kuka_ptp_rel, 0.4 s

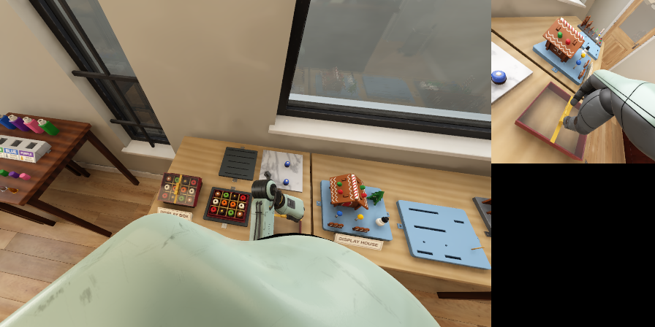R joints -39 -7 115 -38 -106 81, 422 121 91, 0 1 -100, 59 -81 -1, 17, tips 19 31 148, 20 81 150, 8 52 89, -13 49 80. Torso joints 747. Base. Head 44 56. Camera 82 49 915, 40 39 -83, 69 -72 0

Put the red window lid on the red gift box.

PTP_REL {A1 0.99, A2 0.26, A3 -0.53, A4 0.01, A5 0.26, A6 0.15}
GRIP(16.6)
